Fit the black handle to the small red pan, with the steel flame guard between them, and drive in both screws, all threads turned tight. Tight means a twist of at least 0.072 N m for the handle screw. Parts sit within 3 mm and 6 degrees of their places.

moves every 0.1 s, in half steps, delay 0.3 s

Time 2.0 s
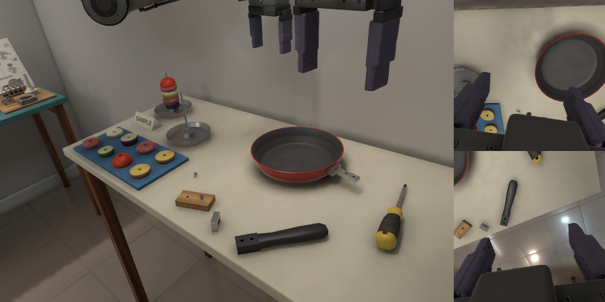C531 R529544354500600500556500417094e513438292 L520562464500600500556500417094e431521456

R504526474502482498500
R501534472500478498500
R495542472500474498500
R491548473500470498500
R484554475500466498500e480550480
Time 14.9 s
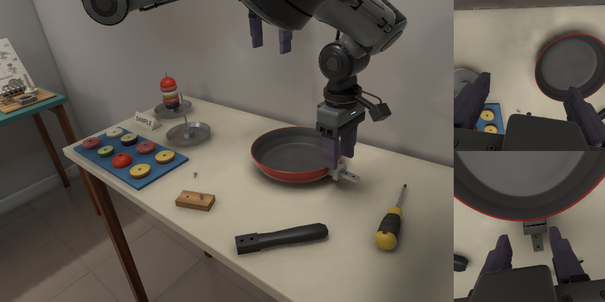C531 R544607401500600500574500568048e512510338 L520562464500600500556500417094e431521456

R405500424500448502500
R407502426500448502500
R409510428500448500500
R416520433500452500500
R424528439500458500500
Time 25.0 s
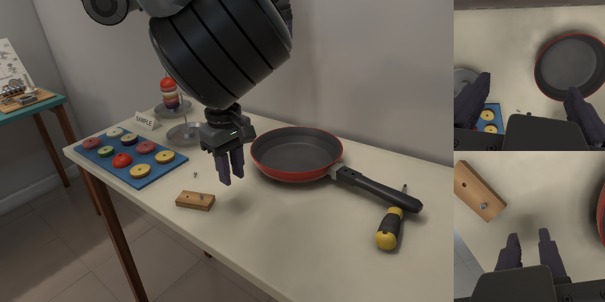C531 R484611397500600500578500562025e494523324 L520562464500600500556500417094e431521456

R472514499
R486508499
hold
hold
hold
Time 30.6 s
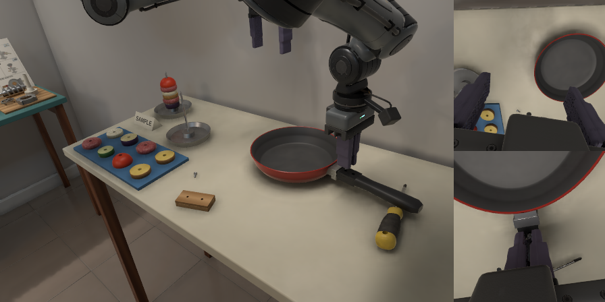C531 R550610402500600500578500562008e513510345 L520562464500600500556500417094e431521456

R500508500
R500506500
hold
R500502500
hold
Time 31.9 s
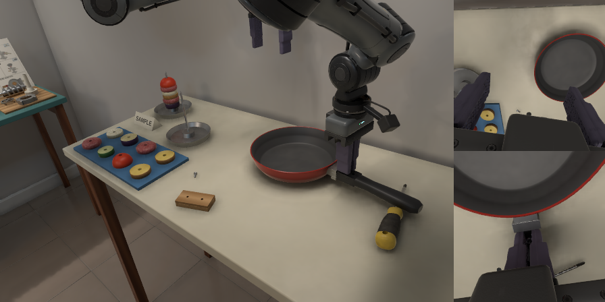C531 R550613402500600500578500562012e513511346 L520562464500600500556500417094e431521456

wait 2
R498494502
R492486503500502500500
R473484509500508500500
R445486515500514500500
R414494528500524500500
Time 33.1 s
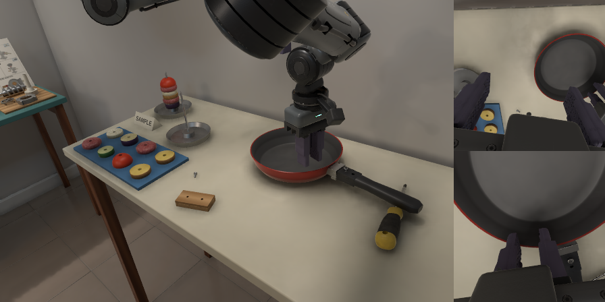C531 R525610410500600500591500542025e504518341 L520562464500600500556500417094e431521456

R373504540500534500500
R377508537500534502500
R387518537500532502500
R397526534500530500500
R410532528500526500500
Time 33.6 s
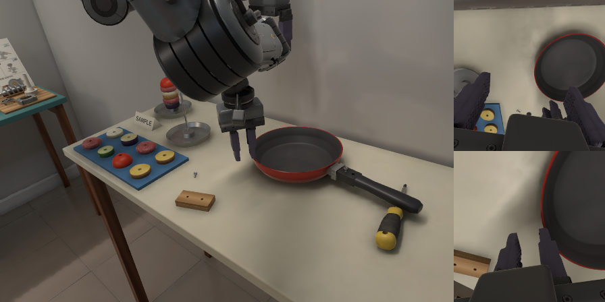C531 R490610421500600500600500509025e488529346 L520562464500600500556500417094e431521456

R426534523500520500500
R449528515500514500500
R469518509502508500500
R486508505502504500500
hold
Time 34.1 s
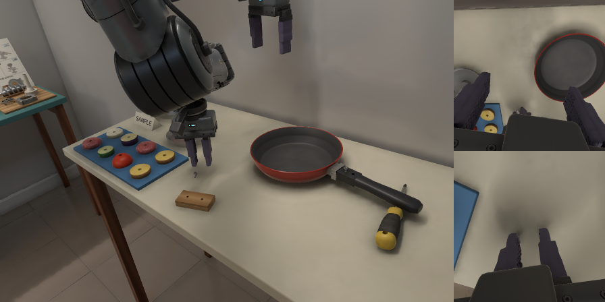C531 R468619429500600499599500487025e476534351 L520562464500600500556500417094e431521456

hold
hold
R500500500500498500500
R498504500500490500500
R496508500500484500500
R496510500500486500500
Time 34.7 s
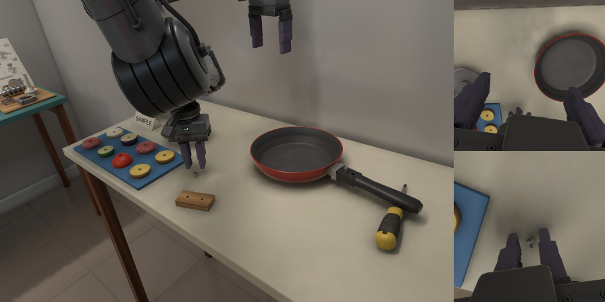C531 R466620429500600500599500486025e476534351 L520562464500600500556500417094e431521456

R498510498
R500510500
R500510500
R500510502
R500512500
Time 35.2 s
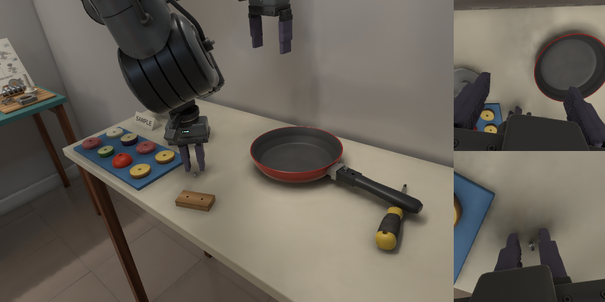C531 R465622429500600500600500495025e478533353 L520562464500600500556500417094e431521456

hold
hold
hold
R500500500500500500495
hold
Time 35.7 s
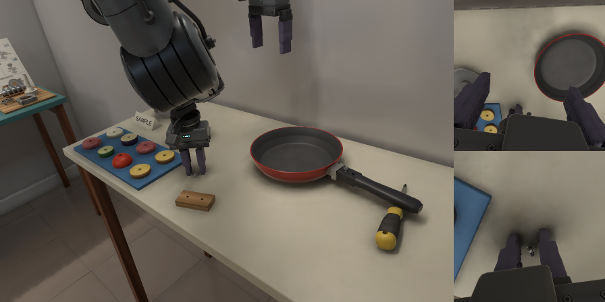C531 R465624429500600500600500495025e478533353 L520562464500600500556500417094e431521456

hold
hold
R500500500500500500495
hold
R500500500500500500495
hold
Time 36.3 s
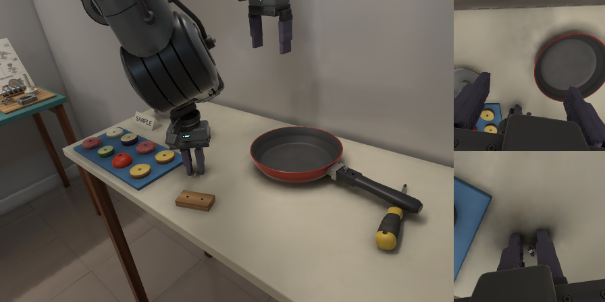C531 R465624429500600500600500495015e478533353 L520562464500600500556500417094e431521456

R500500500500500500497
hold
hold
hold
R500500500500500500497
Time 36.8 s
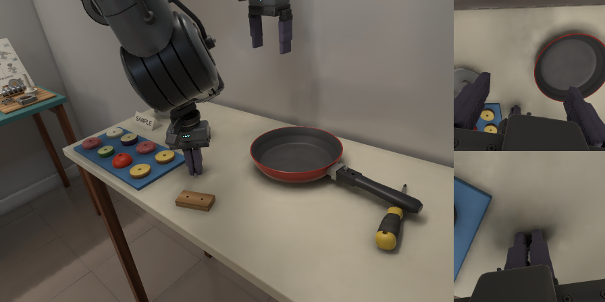C531 R465624429500600500600500495008e478533353 L520562464500600500556500417094e431521456

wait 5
Le497502490
R500498500 L500500500500500498460
R500492500 L496504496503502492460
R500482498 L493506491507502483460
R501462494502506504500 L486512483511504467500
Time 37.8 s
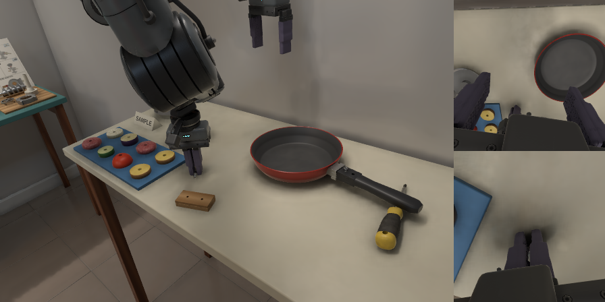C531 R465624429500600500600500495008e478533353 L520562464500600500556500417094e431522454

R507446487509514509500e492506461 L482516474516508452500
R516440474515528515500e492504432 L474520462519510444460
R527438463520542522500e488500411 L468520453515514442460
R532448455525550530500 L456526438506518451468e372520552
R538458452525554536500 L443532427495520462500e380512531
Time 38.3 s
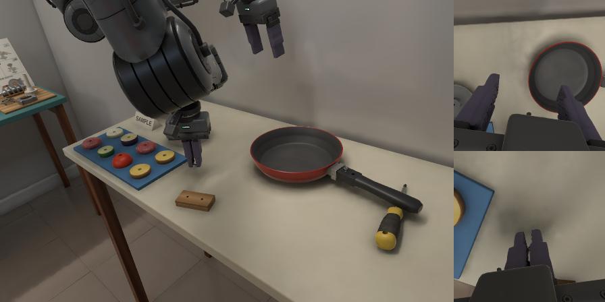C531 R466614428496600505599505487008e476534344 L516565460530595509551493414058e408533458

R540462450524554540500 L434536416480524478500e388514466
R536460451522552542500 L427540410467526493500e404512412
R530462457518544539500 L432538416460522504500e438506397
R527466467513534533500 L437536427461518512500
R524470476511528529500 L435534432459516516500
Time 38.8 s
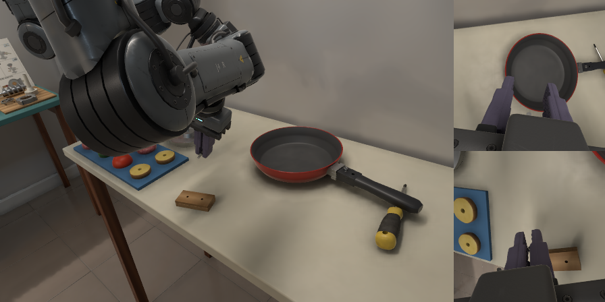C531 R476601415475591534576540448008e472530317 L501573441561579495529472409024e377538456

R516478478508520523500 L431536424453516518500
R511486485505514516500 L428536420453514516500
L435532430459512510500
L449526444468508505500
L469516465480504502500
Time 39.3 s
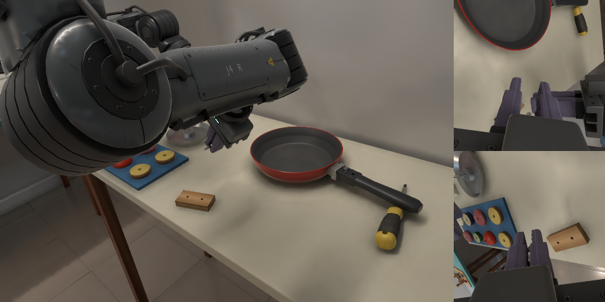C531 R482593407464578552545563437008e470526308 L482582419548575455520440423022e373536433

L484508477488504501500
hold
L500502500
hold
hold
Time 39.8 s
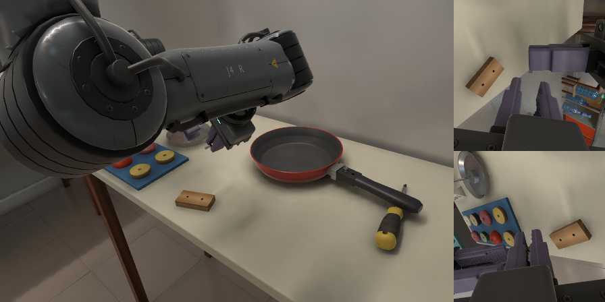C531 R482593407464577553543564437008e470526308 L472587408543564437519425437022e371536431

L502504498
L505510493
L509514487
L512516483500500498500
L511516485
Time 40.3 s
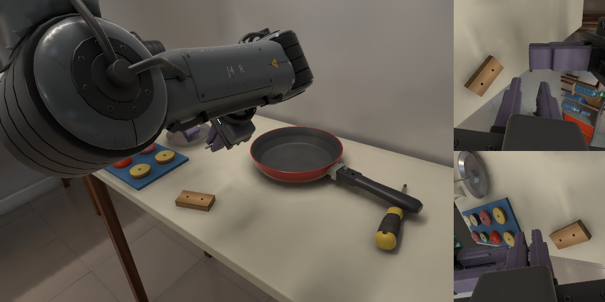C531 R482593407464577553543564437008e470526308 L472588407543565437519425436022e371536431

L509514487
L509512489
L509510489
L507508491
L503506494
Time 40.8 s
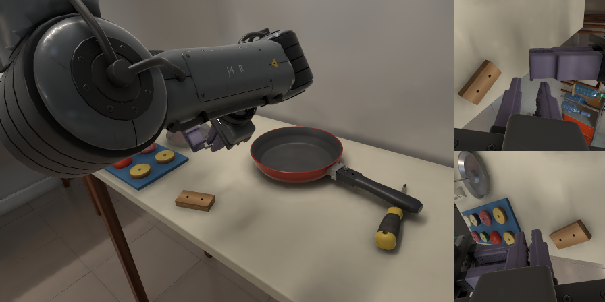C531 R482593407464577553543564437008e470526308 L475592403543564437518425437022e373536430

hold
hold
L500500500500500500495
hold
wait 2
L500500500500500500495
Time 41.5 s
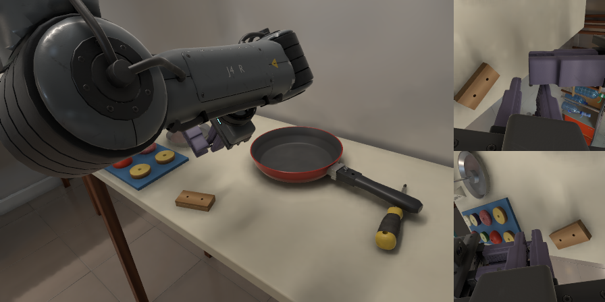C531 R482593407464577553543564437008e470526308 L476594402543564437518425437022e373536429

hold
L500500500500500500497
hold
L500500500500500500497
hold
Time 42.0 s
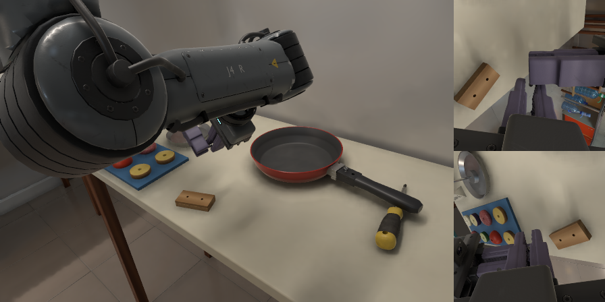C531 R482593407464577553543564437008e470526308 L476594402543564437518425437008e373536429

hold
hold
R500500500500500500510 L500500500500500500497
hold
hold
L500500500500500500505
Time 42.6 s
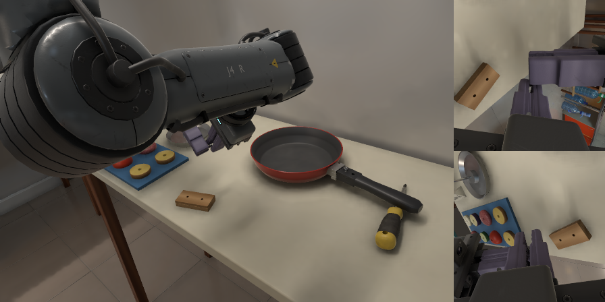C531 R482593407464577553543564437008e470526308 L476594402543564437518425436003e373536429

hold
hold
hold
L498502500502502498500
L496504502507510489500
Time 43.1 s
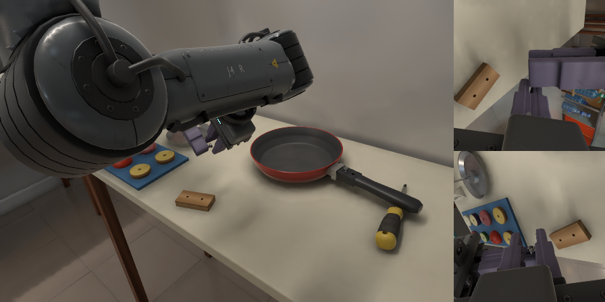C531 R482593407464577553543564437018e470526308 L476594402543564437518425436003e373536429

L494508505514520481500
R500500500 L497510508520528472500
L501510510523534466500
L503508512523534466500
L505508512523534468500
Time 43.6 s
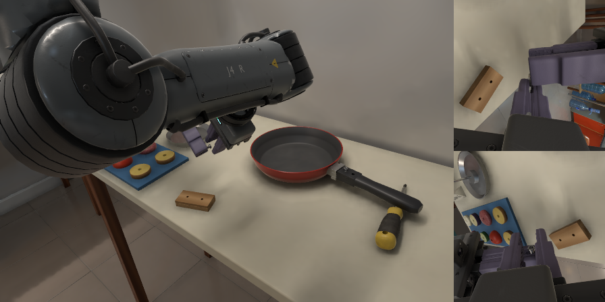C531 R482593407464577553543564437018e470526308 L475595402543564437503429430003e372536434

L507508511523532468500
L507506513523532468500
L507504511523532468500
L511504511523534468500
L511502509523536468500
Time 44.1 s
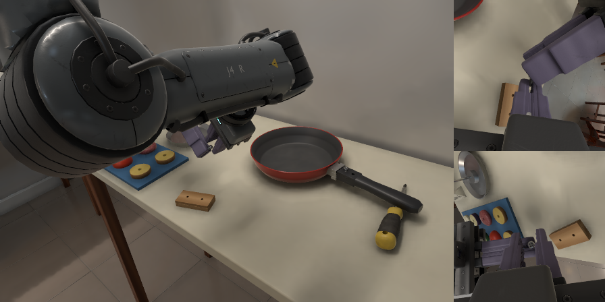C531 R482593407464577553543564437018e470526308 L476597405544564437459452423003e373538445

L511500511523536466500e513500531
L511500509521532468500
L511498505518526474500
L508496501512516483500
L506496499
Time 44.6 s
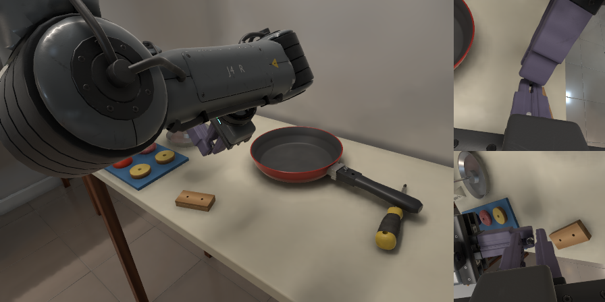C531 R482593407464577553543564437018e470526308 L479598408543564436425487436003e376538455

R500500500500500500495 L502496498
L502496498500500500500
R500500500
hold
hold
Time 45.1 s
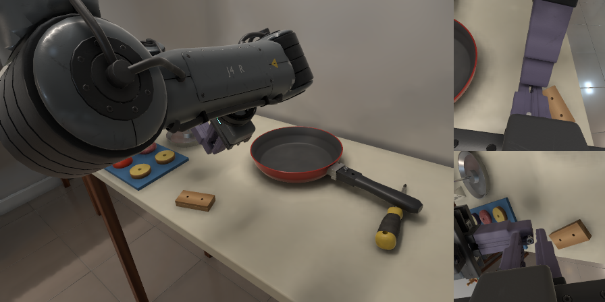C531 R482593407464577553543564437018e470526308 L481597409544564437418500443003e377538456

R500500500500500500496
hold
R500500500500500500497
hold
hold
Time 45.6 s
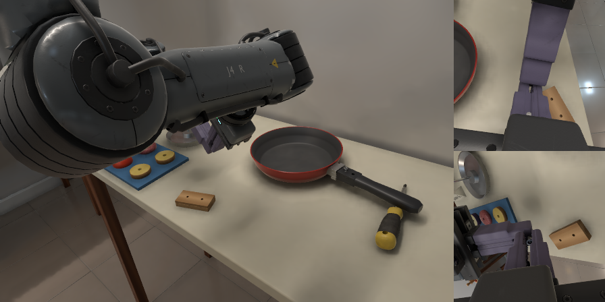C531 R482593407464577553543564437009e470526308 L481597408543564437418500443003e377538456

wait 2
L500500500500500500540
L500500500500500500540
L500500500500500500540
L500500500500500500540
L500500500500500500540
L500500500500500500527
hold
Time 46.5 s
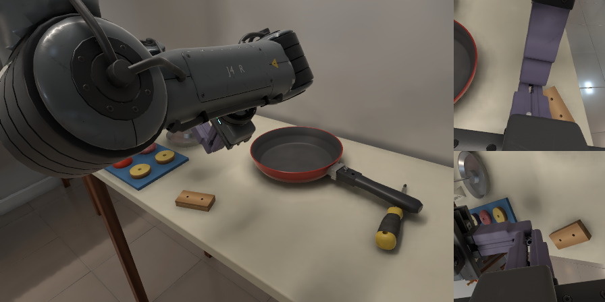C531 R482593407464577553543564437008e470526308 L481597408543564437418500443018e377538456

hold
L498498504
L493492509
L487484515
L482476524
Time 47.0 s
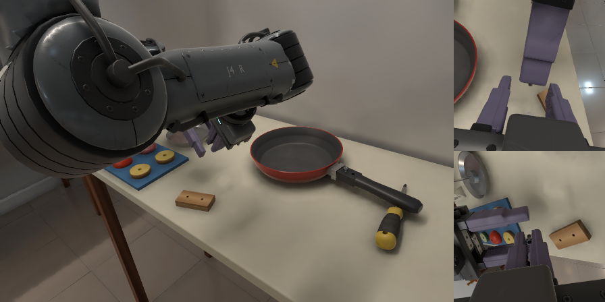C531 R482593407464577553543564437008e470526308 L481597409543564437418500443045e377538457

L482474526
L486480519
L493490511
L498496504
hold
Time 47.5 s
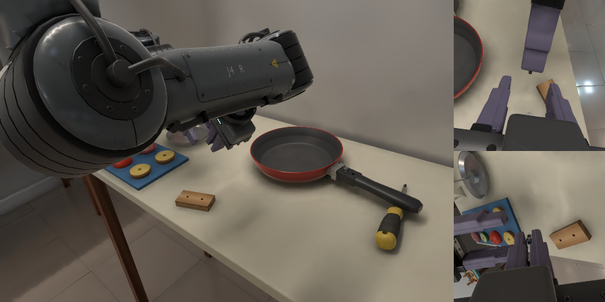C531 R482593407464577553543564437008e470526308 L477591414544564437418500443045e372537460

hold
hold
R510502499500494496500
R524506498501486488500
R546512496500476478500
R564516492499466470500
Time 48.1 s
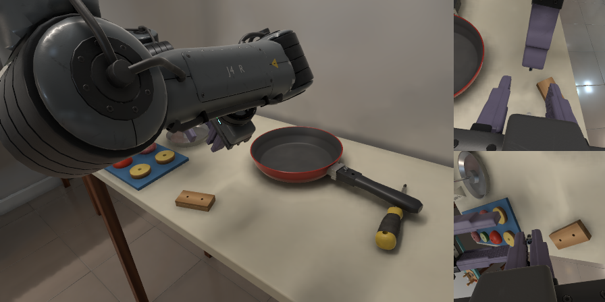C531 R482593407464577553544564437008e471526308 L477591415543564437418500443045e372537461

R579518491499458464500
R587522490497450462500
R589522490495448462500
R590520492495446464500
R587522490493446467500
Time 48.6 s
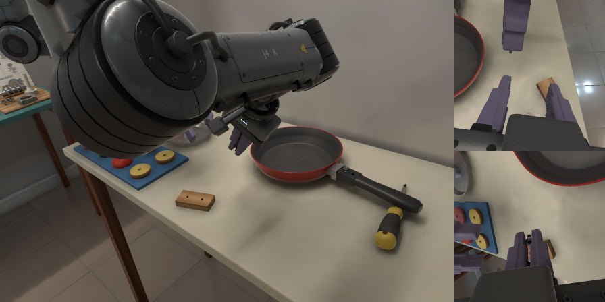C531 R498597405471586542576548455008e485523314 L477591415544564437418500443045e372537461

R589522490491444469500
R591520490489442471500
R592520492489442471500
R589520490488442475500
R585520490486442477500
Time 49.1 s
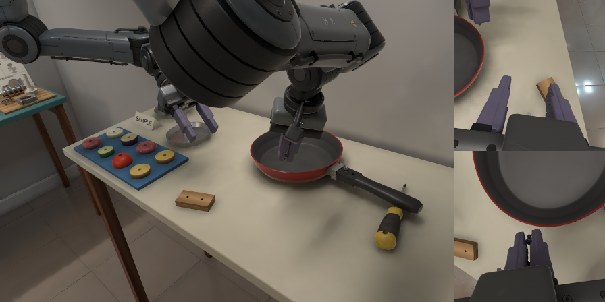C531 R523603402482596523598518501008e501518326 L477591415544564437418500443045e372537460

R582516492486446479500
R570514492486452483500
R552510495489466489500
R532506497493480493500
R514504499498490496500
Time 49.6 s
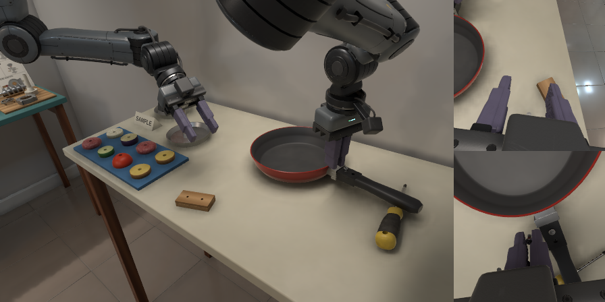C531 R547608399496600505586501551008e512511339 L477591415544564437418500443045e372537461

hold
hold
hold
R500502500
R500504500
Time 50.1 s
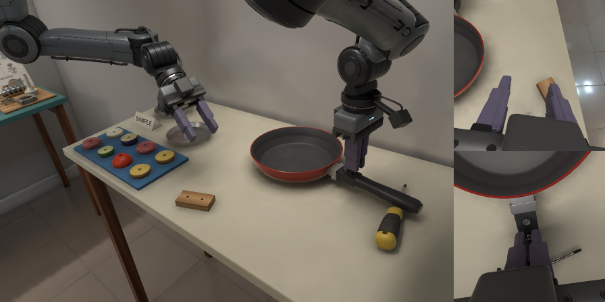C531 R553610398500600500578500562008e513510343 L477591415543564437418500443045e372537461

R500506500
R500508500
R500510500
R500510500
R500508500
R500508500
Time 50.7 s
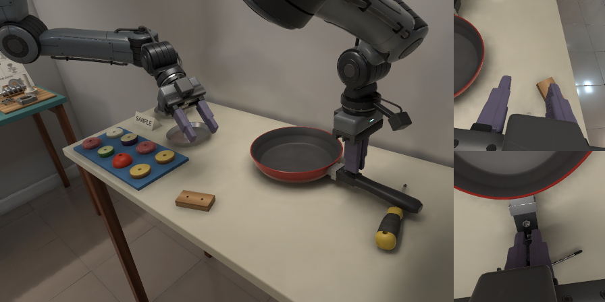C531 R553611398500600500578500562008e513510344 L477591415543564437418500443045e372537461

R498506502
R498504502
R500502500
hold
hold
